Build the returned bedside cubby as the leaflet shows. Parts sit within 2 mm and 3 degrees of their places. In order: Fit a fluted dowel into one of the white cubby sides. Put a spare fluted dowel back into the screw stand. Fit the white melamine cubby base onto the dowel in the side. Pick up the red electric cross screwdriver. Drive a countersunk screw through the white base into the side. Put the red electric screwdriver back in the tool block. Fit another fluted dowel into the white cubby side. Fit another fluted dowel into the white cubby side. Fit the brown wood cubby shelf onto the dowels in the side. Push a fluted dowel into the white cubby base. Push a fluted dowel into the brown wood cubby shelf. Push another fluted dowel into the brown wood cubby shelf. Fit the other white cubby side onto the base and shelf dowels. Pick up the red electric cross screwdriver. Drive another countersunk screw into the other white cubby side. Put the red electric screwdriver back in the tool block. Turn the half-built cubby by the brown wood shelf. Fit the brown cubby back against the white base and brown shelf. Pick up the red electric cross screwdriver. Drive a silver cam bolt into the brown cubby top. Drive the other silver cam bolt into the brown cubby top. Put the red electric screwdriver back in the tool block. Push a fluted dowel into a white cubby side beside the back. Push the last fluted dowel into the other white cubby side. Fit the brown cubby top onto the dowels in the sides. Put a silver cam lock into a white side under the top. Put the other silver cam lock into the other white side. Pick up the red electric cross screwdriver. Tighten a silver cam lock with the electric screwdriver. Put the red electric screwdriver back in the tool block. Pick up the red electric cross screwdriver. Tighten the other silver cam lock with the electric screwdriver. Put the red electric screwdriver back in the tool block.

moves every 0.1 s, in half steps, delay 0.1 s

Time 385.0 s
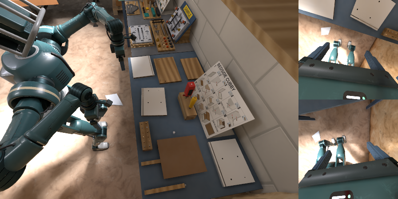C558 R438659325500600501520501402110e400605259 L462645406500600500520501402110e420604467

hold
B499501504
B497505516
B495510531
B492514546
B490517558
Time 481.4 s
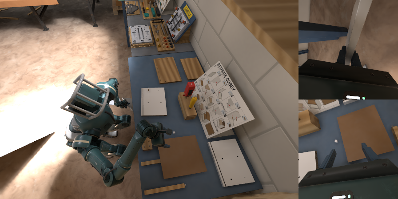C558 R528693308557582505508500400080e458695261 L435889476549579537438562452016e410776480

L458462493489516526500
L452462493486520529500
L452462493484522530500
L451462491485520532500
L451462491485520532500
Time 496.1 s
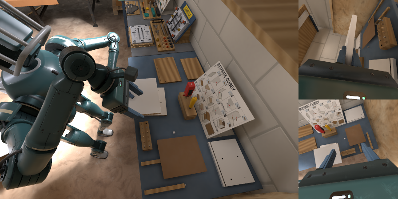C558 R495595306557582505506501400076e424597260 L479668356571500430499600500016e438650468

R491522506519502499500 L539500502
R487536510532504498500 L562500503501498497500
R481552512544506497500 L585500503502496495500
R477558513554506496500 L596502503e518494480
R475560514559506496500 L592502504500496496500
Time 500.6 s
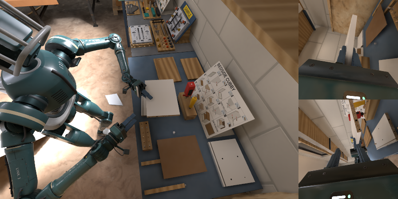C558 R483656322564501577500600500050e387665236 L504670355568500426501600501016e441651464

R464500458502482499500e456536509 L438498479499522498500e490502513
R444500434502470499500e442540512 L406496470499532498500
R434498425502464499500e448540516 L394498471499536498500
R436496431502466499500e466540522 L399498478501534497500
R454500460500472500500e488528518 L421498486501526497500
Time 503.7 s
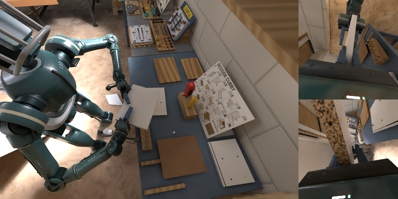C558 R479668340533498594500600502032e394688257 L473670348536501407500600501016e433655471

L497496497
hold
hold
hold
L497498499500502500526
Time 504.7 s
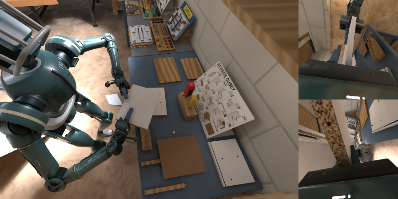C558 R479669341533499594499600501016e395688257 L469670358536501407500600501042e423654479

L467498584497500499500
L469498573
L475500555
L487500531
L495500515
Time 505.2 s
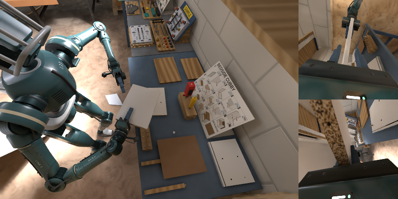C558 R479669340533499594499600501016e395688257 L462669375536500407500600500042e410642489

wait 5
R500496500
hold
hold
hold
B501502502
B503505505
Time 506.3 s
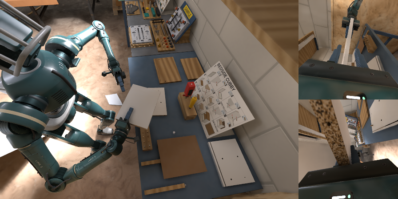C558 R479668340533499594499600501016e395688257 L462669375536500407500600500042e410642490

B505509509
B506513513
B507517517
B509521520
B511525523
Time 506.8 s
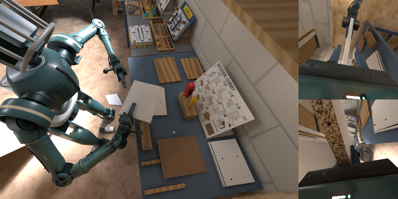C558 R483668352529499596499600501016e405688266 L465669386540500408500600500042e407642499

B513528527
B513531530
B514533532
B515535533
B516537535
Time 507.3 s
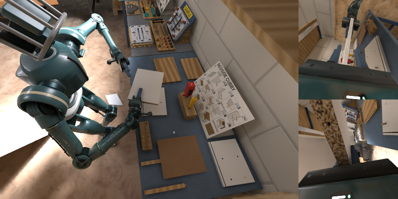C558 R492668381518499598499600501016e424688288 L470669413550500413500600500042e400642520

B516538537
B516539538
B516539538
B517538537
B516538536
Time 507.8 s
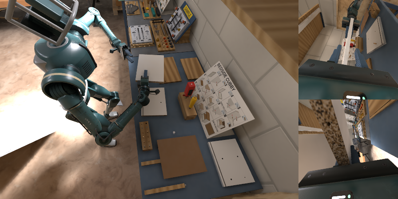C558 R499668423503499600499600501016e445688318 L472669451563500422500600500042e388642543

B516537535
B515535534
B514532532
B513530530
B512528527
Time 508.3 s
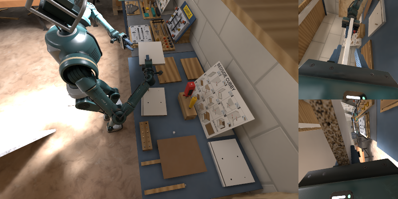C558 R500668454491499600499600501016e459688346 L470670479571500430500600500042e375642563

B511525524
B509521520
B507517516
B506513513
B504509509
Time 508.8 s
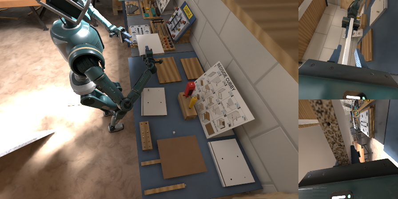C558 R498668477483499599499600501016e465688363 L466669499577500436500600500042e366642574

B503505505
hold
hold
hold
hold
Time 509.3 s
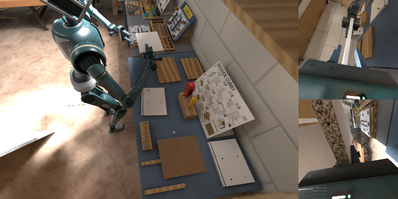C558 R498668479482499598499600501016e466688365 L466669501577500437500600500042e365642575

hold
R500500494498500501500
R500498483496502500500
R500494461490506497500
R501492437486508497500
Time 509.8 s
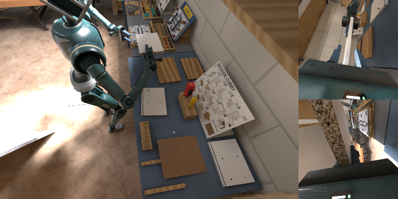C558 R498668475484504599499600495016e466685360 L466670501577500437500600500042e365642575

R502490413480510497500
R501488399475512497500
R501486390473514496500
R499486395473512498500
R500490418480508497500
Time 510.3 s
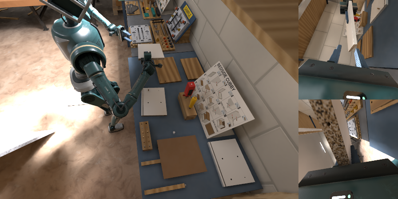C558 R498666449496529596499596471016e460662334 L466669501577500437500600500042e365642575

R500492446486506497500
R503494458490506497500
R502494461491506499500
R500494461491504499500e478452478
R498492458490504497500e468494485
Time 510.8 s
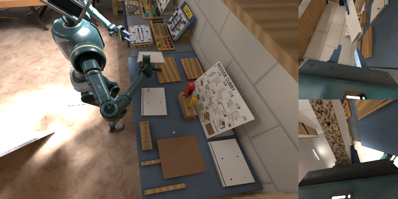C558 R498665436501541591498591459016e454644325 L466669501577500437500600500042e365642575

R498492447486506497500e455542490
R501492433484508498500e449568497
R502490424481508497500e450564498
R502490407477510496500e451552500
R502488398473512496500e457536500
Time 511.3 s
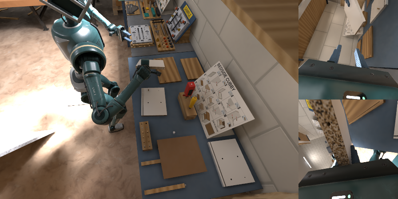C558 R498663417508557582497582443016e442656323 L466669501577500437500600500042e365642575

R502490402469512497500e473514498
R502492424465508499500
R506498457462502502500
R509500484458496504500
R510502503455494505500
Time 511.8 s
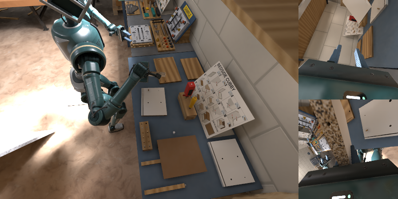C558 R499662401510582556494557418016e445648322 L466669501577500437500600500042e365642575

R509502516453492506500
R510502520453492506500
R509500518455492505500
R509500516457492504500
R508504514463492504500
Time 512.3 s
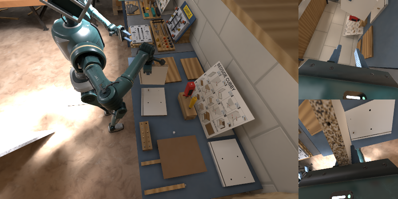C558 R501664406501599512500512401016e464615331 L466669501577500437500600500042e365642575

R506512510475494501500
R504520505485498500500e525480531
R503524501491500499500
R500520500
R498512501
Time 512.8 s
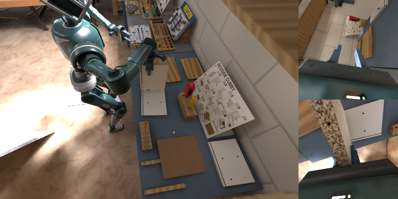C558 R502669408499600501501501400016e471607339 L466669501577500437500600500042e365642575

hold
R500498500
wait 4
R500498500
hold
hold
hold
R500498500
R501498502500498500500
R504498505499498498500
